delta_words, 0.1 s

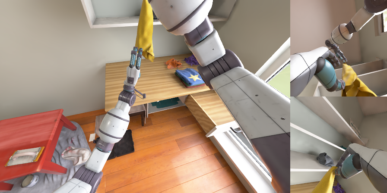R 24 -33 625, 12 75 65, 34 -64 69, 0, tips 22 49 153, 26 65 155, 6 59 154. L -33 230 530, 22 -47 86, -5 87 49, 60, tips 22 -18 153, 29 -98 155, 6 -98 155. Base. Head 0 46. Camera 1351, 0 72 69, 100 0 0

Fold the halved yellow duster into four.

R right 0 tipaway 0t503530487i503478490m500492495 L right 8 up 1 away 2 tipaway 3 ccw 5 tipright 5 open 1t500500500 B500500500 E500500
